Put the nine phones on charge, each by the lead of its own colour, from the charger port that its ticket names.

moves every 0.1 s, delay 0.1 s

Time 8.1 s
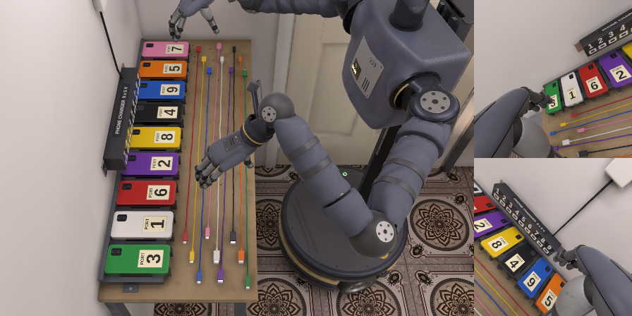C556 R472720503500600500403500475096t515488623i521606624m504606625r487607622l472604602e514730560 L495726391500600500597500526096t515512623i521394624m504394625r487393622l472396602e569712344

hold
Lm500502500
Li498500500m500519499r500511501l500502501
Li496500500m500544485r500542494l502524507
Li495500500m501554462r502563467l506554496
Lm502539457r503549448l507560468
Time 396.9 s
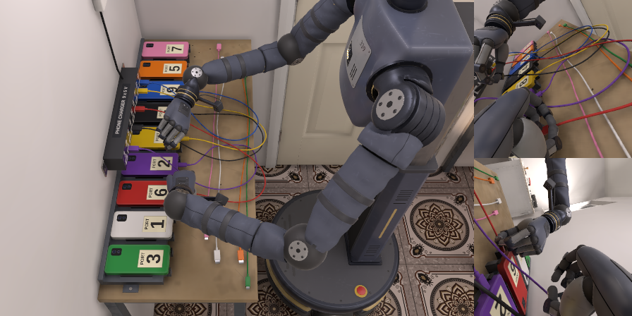C556 R451759431439561448523452416000t517536606i518558608m507543574r490540566l479539559e542740511 L468783409497599515507516401000t518459607i519447608m506455563r490457556l478458551e537724342

hold
hold
L500500499496499500500
L500500499493497500500e495493496
L499499500492497500500
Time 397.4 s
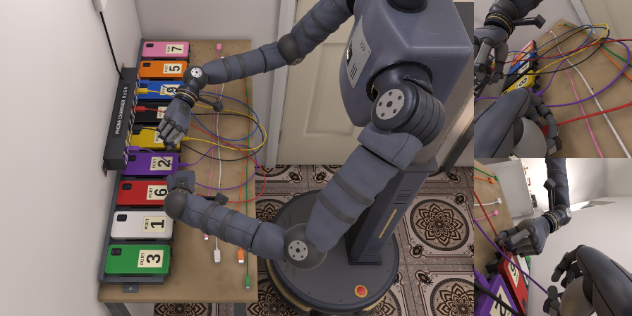C556 R451759431439561448523452416000t517536606i518558608m507543574r490540566l479539559e542740511 L468783408497599513507513401000t518459607i519447608m506455563r490457556l478458551e536723342

L499499499493497500500
L500499500495498500500
L500500500498499500500
L500500500
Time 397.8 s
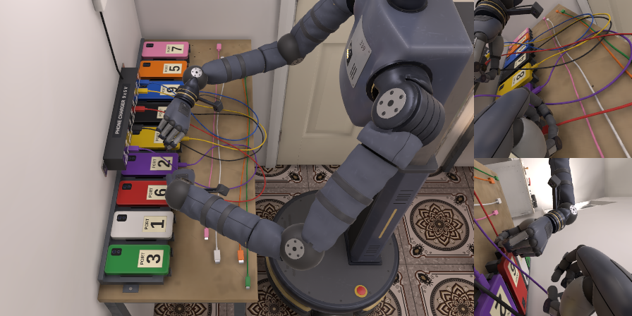C556 R451759431439561448523452416000t517536606i518558608m507543574r490540566l479539559e542740511 L468783408497600503512503401000t518459607i519447608m506455563r490457556l478458551e535721341

hold
hold
L499500500
L498501500
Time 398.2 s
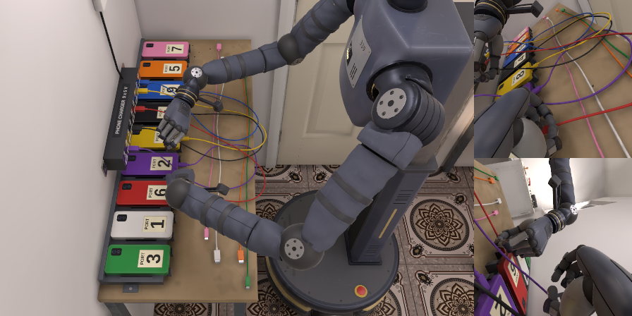C556 R451759431439561448523452416000t517536606i518558608m507543574r490540566l479539559e542740511 L468783408497600503512503401000t518459607i519447608m506455563r490457556l478458551e534721341

L497500500
L495500500
L495500500
L495500500
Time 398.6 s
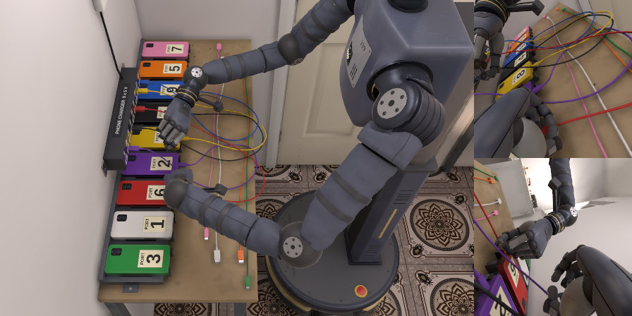C556 R451759431439560448523452416000t517536606i518558608m507543574r490540566l479539559e542740511 L467783408497600503512503401000t519459607i519448608m506455563r490457556l478458551e534721342

hold
L496499500
hold
hold
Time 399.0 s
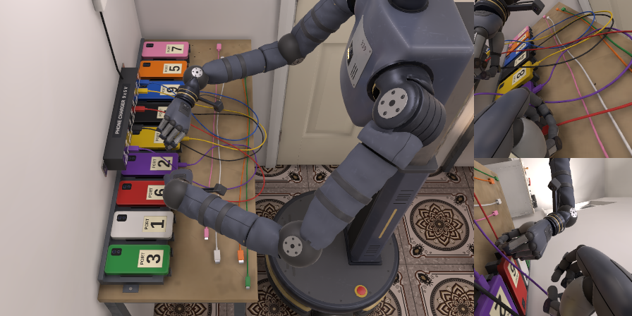C556 R451759431439560448524452416000t517536606i518558608m507543574r490540566l479539559e542740511 L466783408497600503512503401000t519459607i519448608m506455563r490457556l478458551e533721343

L496499500497500500500
L495499500494500500500
L494499501492500500500
L493499501492499500500
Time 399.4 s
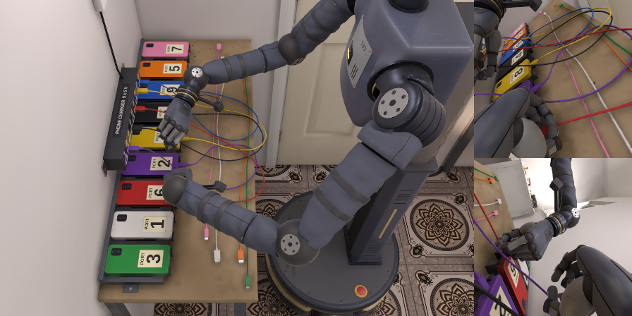C556 R451759431439560448524452416000t517536606i518558608m507543574r490540566l479539559e542740511 L466783408497600497511497401000t519459607i519448608m506455563r490457556l478458551e532720343

L492498501495499500500
L491498500
L492499499
L491499499500500501500
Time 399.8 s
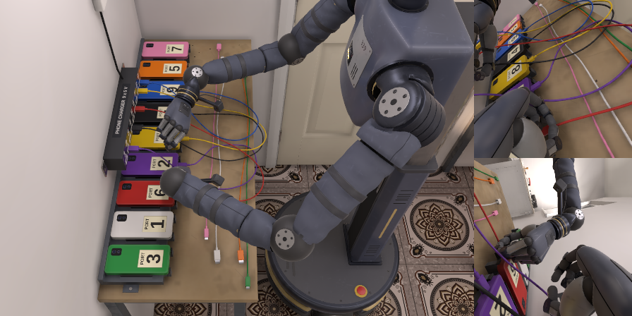C556 R451759431439560448524452416000t517536606i518558608m507543574r490540566l479539559e542740511 L465783408498600491512491401000t519459607i519448608m506455563r490457556l478458551e530719345

hold
hold
R503500500500502499500t500499500i500501500 L494498499
R510499501500505497500 L497499499t502480485i504518486m500500502r500501502l500501501
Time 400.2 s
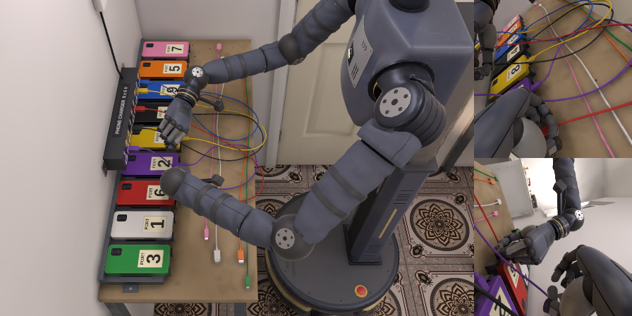C556 R452758431439560449523452416000t517536606i518558608m507543574r490540566l479539559e542740511 L465783408498600491511491401000t519459607i519448608m506455563r490457556l478458551e529719345

R518497506500509495500 L499499499t500493494i501505495m500501507r500501503l501502503
R524495514500512493500 L501499499t499503499i499495499m500499507r500502508l501502505
R526496525500514492500 L503498499t499505500i499494500m500500507r500501505
R526497535499514492500 L505495500t499505500i499494500m500500505
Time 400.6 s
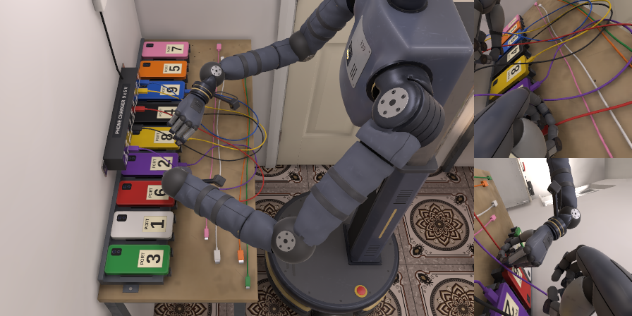C556 R460757436438566458506451413001t517535606i518559608m507543574r490540566l479539559e551743517 L466783408497600491511491401000t518461606i519445607m506456570r490459562l479460555e530719344

R526498541499514492500 L508490500i500498500m500501504r500500502l500500502
R526499543500515491500 L511483500t500501500
R525499544500515491500e544502513 L513474499500499500500r500500502l500500502
R524499544500515491500e544501508 L515469498500497500500r500500502l500500502
